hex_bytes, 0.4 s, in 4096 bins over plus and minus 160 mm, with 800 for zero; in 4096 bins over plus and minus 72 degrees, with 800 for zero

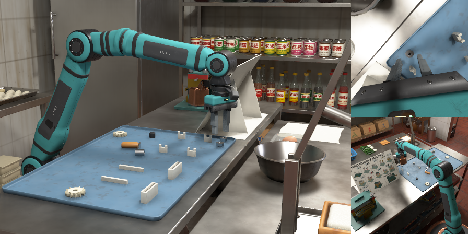R 153 430 1525, 0 100 0, -79 0 -61, 41. Base. Camera 495, 0 25 97, 100 0 0

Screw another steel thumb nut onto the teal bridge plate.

80D7F69A6800800800A0E800800800
